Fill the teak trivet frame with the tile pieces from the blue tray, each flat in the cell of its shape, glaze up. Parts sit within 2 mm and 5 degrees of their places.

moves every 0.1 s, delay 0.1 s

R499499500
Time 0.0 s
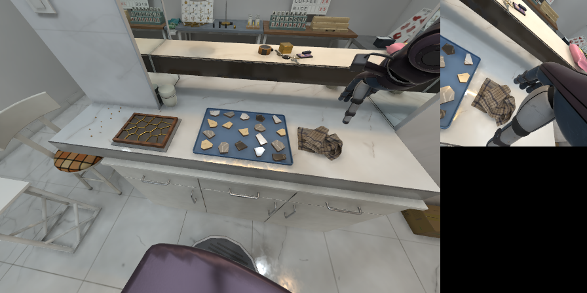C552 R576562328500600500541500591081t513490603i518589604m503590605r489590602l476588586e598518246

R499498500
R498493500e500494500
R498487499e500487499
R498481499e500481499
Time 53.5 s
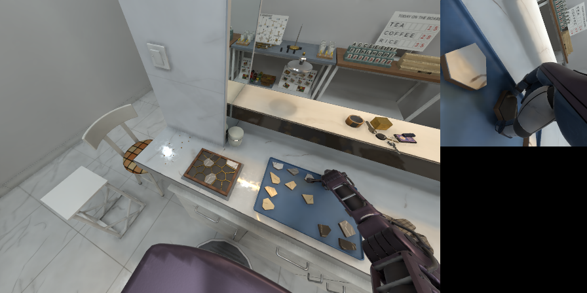C552 R626671325534593483549498587026t512512605i512564606m505537562r492534555l482533550e589600253

Rt501502500
Rt501507499i501492498m500500499r500500499l500500499
Rt501508499i501491498m500500497r500500497l501500498
R499499499i501492499
R499494499t501505500i500496500m500500497l501500498
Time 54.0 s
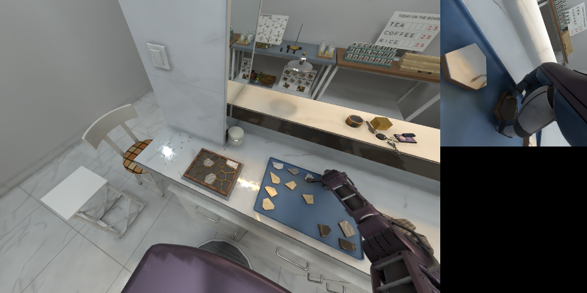C552 R626671325534593483549498587024t512512604i513562605m505537560r492534554l482533549e589600253

R498488500500499500500t501506500m500500497r500500498l500500498
R492479505500496500500
R484472510500492500500l500501499
R475474516500486500500
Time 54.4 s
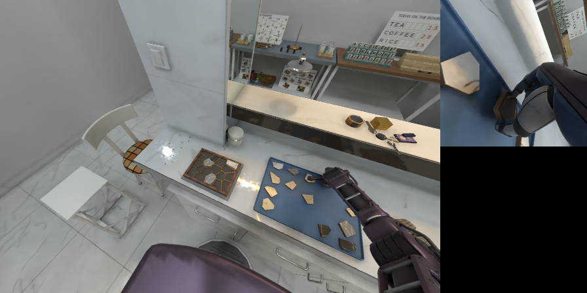C552 R623665327534593484545498589024t513513605i512563606m505537557r492534551l482533547e591598251

R466482521500481500500
R456490525500475500500e501494507
R448495527500472500500e498495511
R443498525500470500500
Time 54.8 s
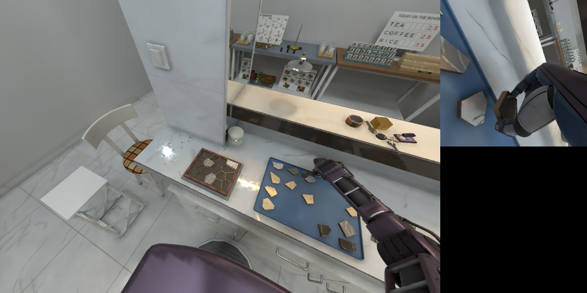C552 R609659336538592495518498598024t513513605i512563606m505537557r492534551l482534546e593595252

R441499523500470501500
R441500519500470501500t500506499i501494499r500501499l500500499
R440499517500470500500i501493499
R440499513500470500500t500509499i501491499m500500499
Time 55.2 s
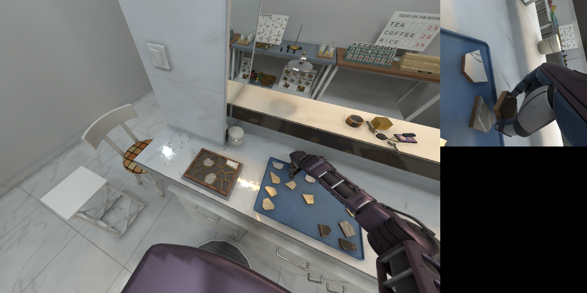C552 R585659346536593511475498597024t513513605i513563606m505537557r492535551l482534546e590594257

R439499511500469501500r500501499l500501499e491490520
R439499508500470501500m500501498r500501498e490487522
R439499505500470500500i501491498l500501499e488486524
R438500502500470500500l500500499
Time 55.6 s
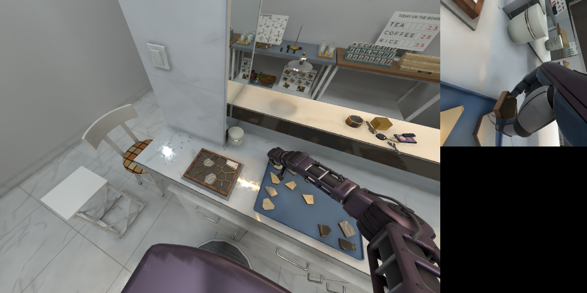C552 R563659350530593524441498581024t512513605i513562606m505537556r492536550l482534545e586592265

R439499500500470501500
R439499497500470501500
R439499495500470500500
R438499493500470500500
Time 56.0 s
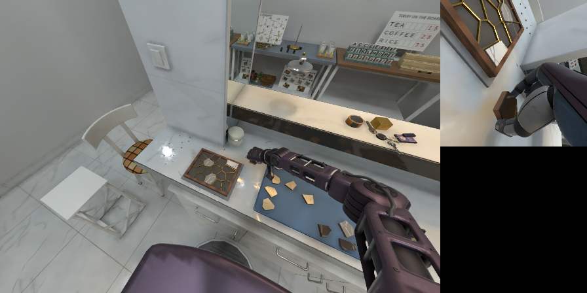C552 R535659351515593535410498543024t512513605i513562605m505538555r492536548l482534544e579587275

R439499491500470500500
R439499489500470500500
R440500488500470500500
R440502487500469500500
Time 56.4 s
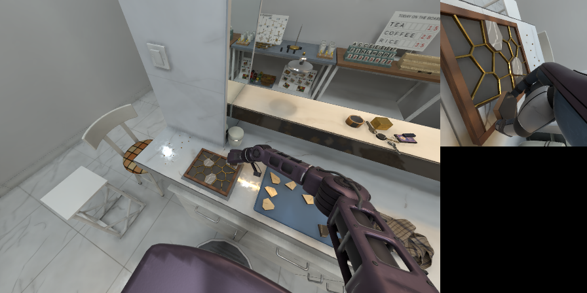C552 R509659347499593538400498502024t512513605i513562605m505538555r492536548l482534544e567591281

R442503486500470500500
R449506486500474500500
R460508488500480500500
R473507492500486500500t500508499i501493499
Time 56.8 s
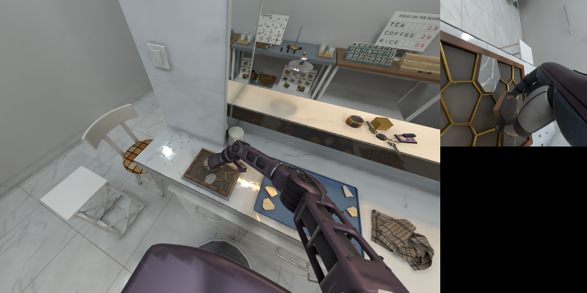C552 R487661342484593534407498463024t512513605i513562605m505538555r492536548l482534544e548595285

R483505495500491500500t500506499i501495499r500500501
R492502497i500495499m500499501r500499501l501500501
R497501498m500499502r500499502
R500500499
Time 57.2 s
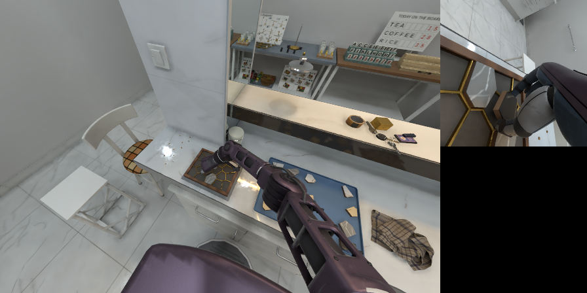C552 R481663340480593532412498453024t512513605i513562605m505537555r492535549l482534545e537596286

hold
hold
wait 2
R501500499
hold
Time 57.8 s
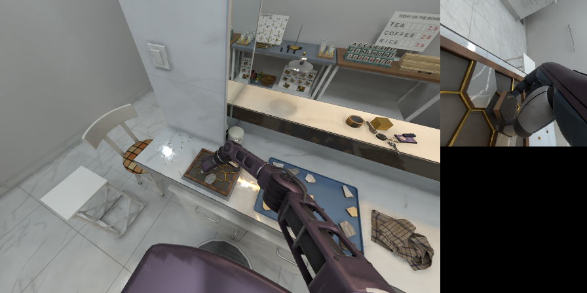C552 R481663340481593532412498453024t512513604i512562605m505537557r492535550l482534545e537596286

hold
hold
R499501499
R498503499500499500500
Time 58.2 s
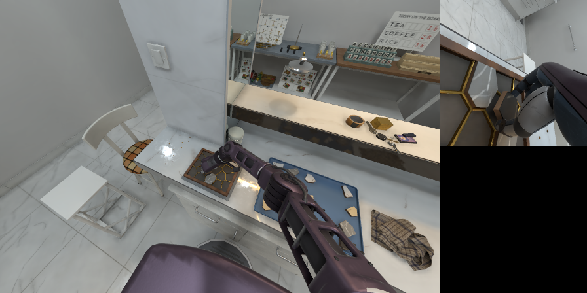C552 R481663340481593532412498453024t512513604i512562605m505537557r492535550l482534545e537596286

R498505499
R499505499
R499504499
R500504500t500505500i501495500l500500501
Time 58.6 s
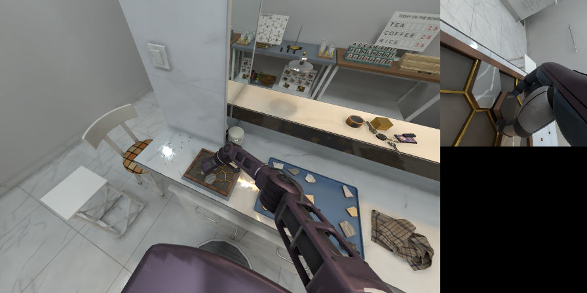C552 R481665340480593532412498453024t512513604i512562605m505537557r492535550l482534545e535597285

R500503500t500502500i500498500l500500501
R500502499t500499500i500501500l500500499
R499501499t500497500i500503500l500500499
Rt500495500i500505500
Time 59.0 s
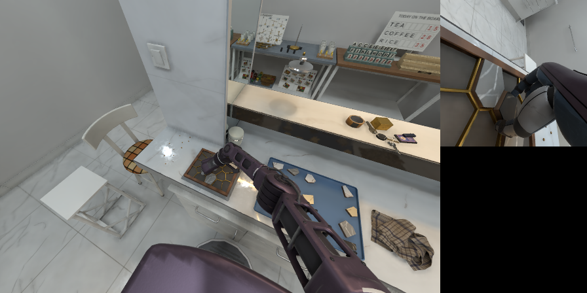C552 R481666340480593532412498453025t512512605i512563606m505537557r492535551l482534546e533597285

hold
R500499500t500499500i500504500m500500503r500500502l500500501
R500494500m500500504r500499503l500500502
R501489500500501500500t500497500i500505500m500500504r500498503l500499504
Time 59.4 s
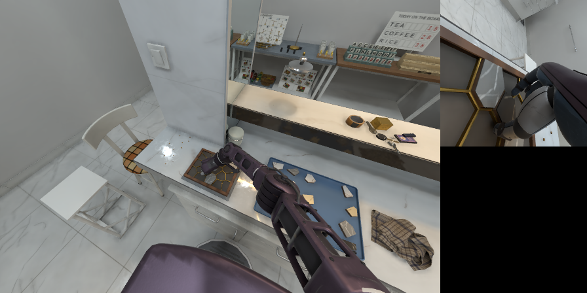C552 R481666340480593532412498453032t512508605i512568606m505536558r492535551l482534545e533597285

R508486502500505499500m500500503r500499503e525494504
R518485505499509499500e532492503
R529487509497515499500l500500501e536492500
R539491511497521499500m500500501l500499501e540494497
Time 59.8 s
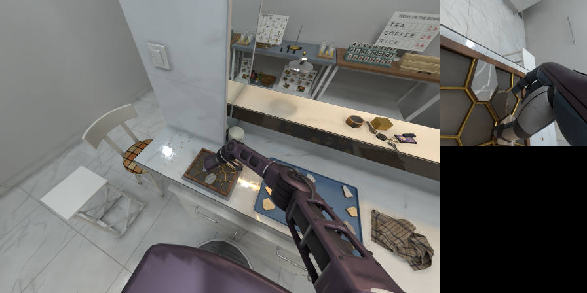C552 R486661342484593533408498461036t512506605i512573606m505536562r492533555l482533549e542595286

R549495514496527499500e542493494
R557497515495530500500e541493491
R561499515495532500500e539492490
R562499513495533501500e537491489
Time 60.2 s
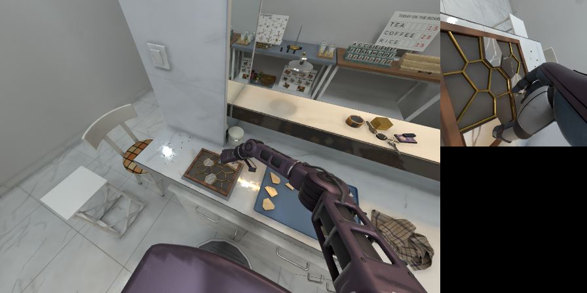C552 R504659347496595531400498493037t512505605i512573606m505536562r492533555l482532550e559592284

R563500511495533501500e534490488
R563500508495533502500r500500501e531489488
R563499505495532502500
R563499503495532502500
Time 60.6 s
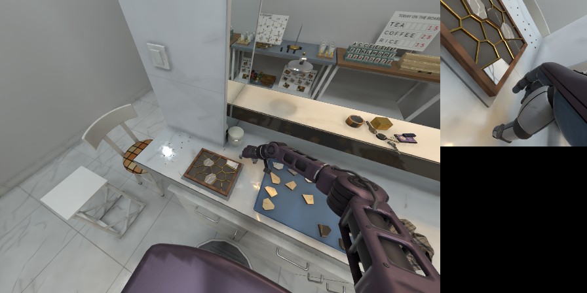C552 R534659352508597521411497545037t512505605i512573606m505536562r492533555l482532550e573588279

R563499500496533503500
R563500497496533503500
R564499493497533504500e524485486
R563499489497533504500
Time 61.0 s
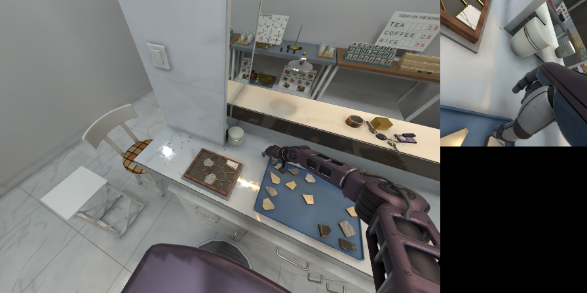C552 R558659351511599511436498577037t512505605i512573606m505536562r492533556l482532550e583584273

R562499485498533505500
R561500482498533505500
R559503477499533505500
R557507474500532505500
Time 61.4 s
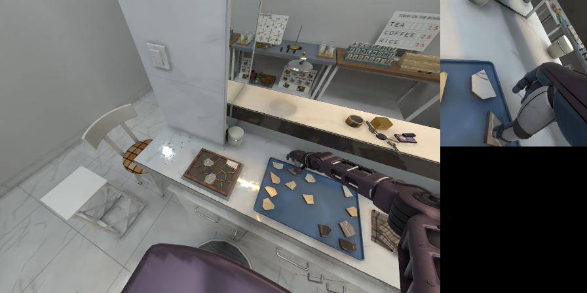C552 R587659344507600503484498599037t512505605i512573606m505536562r492533556l482532550e592579266

R548511475500528504500
R538513478500523503500
R524512484500516502500
R514510489501510501500
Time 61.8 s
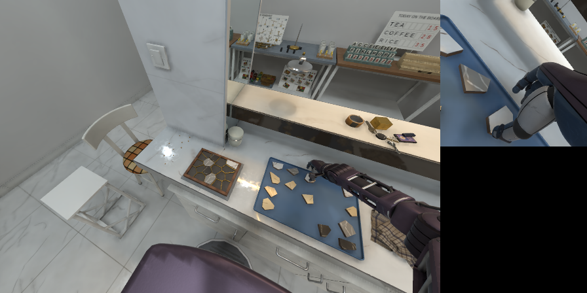C552 R605664335501600502521498598037t512505605i512573606m505536562r492533556l482532550e598582256

R506505495
R501502498500502500500
R499499500
hold
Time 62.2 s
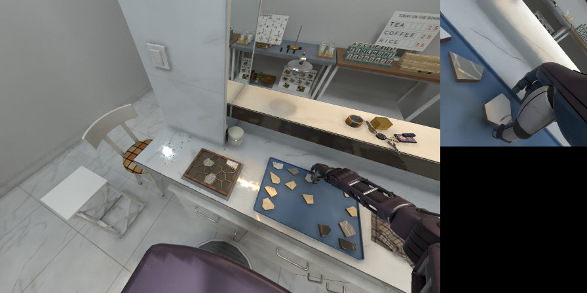C552 R608666333501600502528498596037t512505605i512573606m505536562r492533556l482532550e598585254

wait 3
R498498500
hold
hold
R498499499
hold
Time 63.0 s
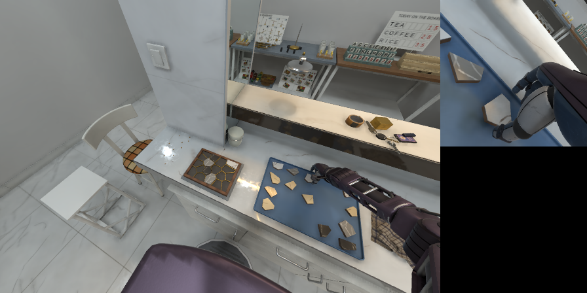C552 R608666333501600502527498596037t512505605i512573606m505536562r492533556l482532550e598585254

hold
R498505500
R498510500
R498512500500499500500
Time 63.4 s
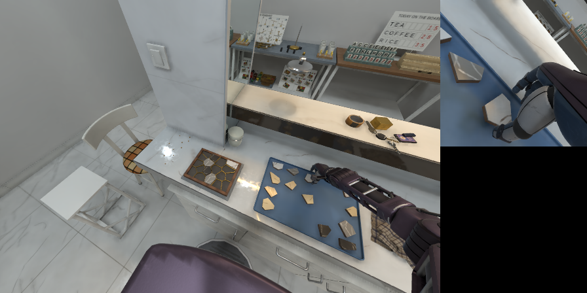C552 R608666333501600502527498596037t512505605i512573606m505536562r492533556l482532550e598585254

R499509500t500504500i500497500
R499506500
R499503499i500497500
R499501499t500504500i500496500
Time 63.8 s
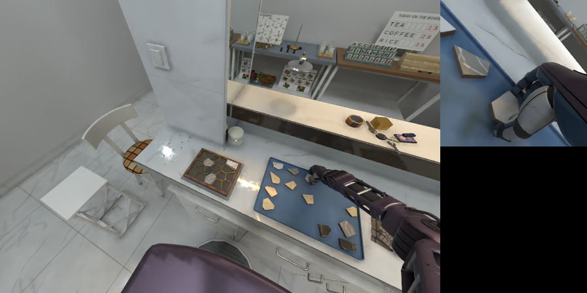C552 R608671333500600502527498596034t512507605i512571606m505536562r492533556l482532550e595587256

Ri500496500
Rt500504500i500496500
Rt500504500i500495500
Rt500504500i500499500
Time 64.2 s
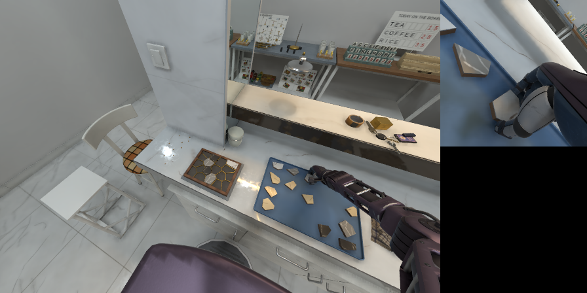C552 R608671333500600502527498596028t512511605i512566606m505536562r492533556l482532550e595588256

Rt501502500i501497500
Rt501507499i501492499m500500498r500500498l501501498
R499498500m500500497e501497502
R499494500t500508499i500491499r500500497e503494500
R497487500t500508499i501491499m500500497l500500498e506492496
R490479499500501500500m500500497r500500497l500500498e510490490
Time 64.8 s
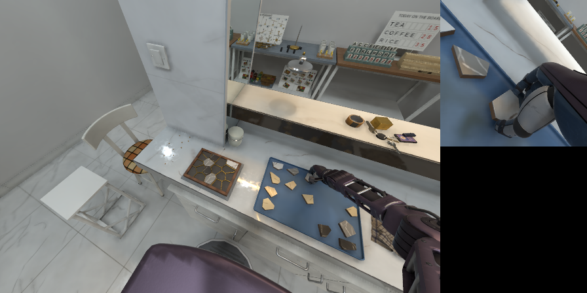C552 R608670333501600502527498596026t513512604i512565605m505536560r492533554l483533548e596586256

R481473499
R470475499500502500500
R460481500500503500500m500500497r500500498l500500498
R450490501500504500500
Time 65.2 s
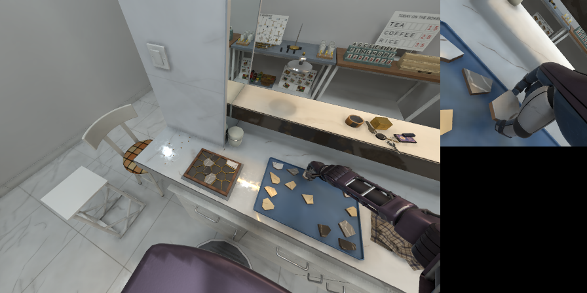C552 R599660333501600502529498596026t513512604i513565606m505536557r492533551l482533546e599583252

R442496501500504500500e492511507
R439499501500504500500e488513512
R438499501500504500500m500501499r499501499l500501499e484515515
R438499501500504500500e480516518
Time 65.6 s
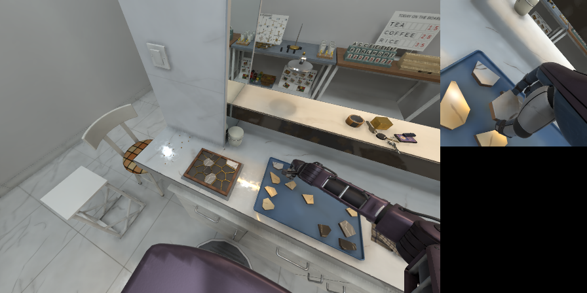C552 R576658333501600502535498594026t512512604i513565606m505537555r492533550l482533544e597587254

R439500500500504500500e476516520
R438500500500505500500e472516522
R438500501500505500500r500501499e468516524
R439500501499504500500
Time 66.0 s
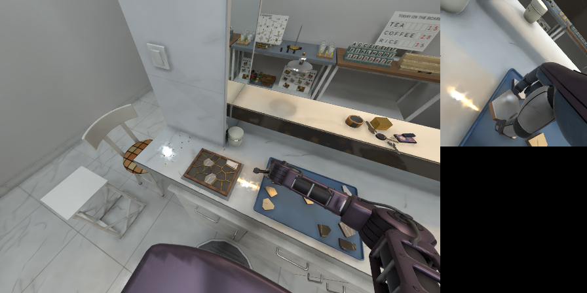C552 R551659334501600502541498591027t512512604i513565606m505537554r491534549l482534544e587594262

R439500501499504500500
R438499500500504500500e459507527
R437500500500504500500e457483541
R438502501500504500500e451468548
